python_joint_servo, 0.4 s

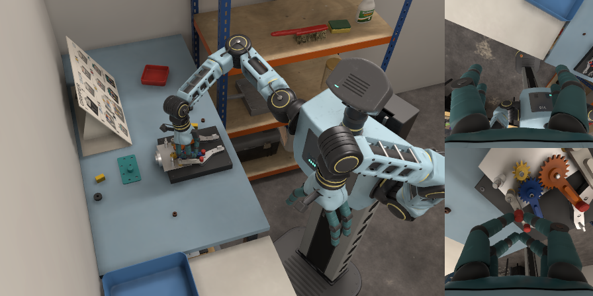R joints 60 107 -72 116 -76 80 -21, 307 -442 99, -9 18 -98, -87 -50 -1, 11, tips 18 -13 130, 19 14 130, -19 7 128, -19 -6 128. L joints 162 15 -136 59 -26 115 -60, 411 167 533, 0 0 -100, 0 -100 0, 112, tips 19 66 131, 19 -66 131, -19 -66 131, -19 66 131. Torso joints 714. Base. Camera 927 424 1375, -43 -48 -76, -76 65 2
right.servo_j([1.052, 1.863, -1.264, 2.032, -1.335, 1.389, -0.374])
right.gripper.move(0.011)
right.move_thumb(0.018, -0.013, 0.130)
right.move_index(0.019, 0.014, 0.130)
right.move_middle(-0.019, 0.007, 0.128)
right.move_ring(-0.019, -0.006, 0.128)
left.servo_j([2.823, 0.266, -2.366, 1.038, -0.452, 2.007, -1.050])
left.gripper.move(0.112)
left.move_thumb(0.019, 0.066, 0.131)
left.move_index(0.019, -0.066, 0.131)
left.move_middle(-0.019, -0.066, 0.131)
left.move_ring(-0.019, 0.066, 0.131)
torso.move(0.714)
base.move(0.000, 0.000, 0.000)

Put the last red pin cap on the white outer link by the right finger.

right.servo_j([1.044, 2.101, -1.395, 1.967, -1.339, 1.392, -1.148])
right.gripper.move(0.000)
right.move_thumb(0.018, -0.006, 0.127)
right.move_index(0.019, 0.002, 0.125)
right.move_middle(-0.019, 0.003, 0.126)
right.move_ring(-0.019, -0.001, 0.126)
left.servo_j([2.821, 0.265, -2.366, 1.038, -0.453, 2.006, -1.051])
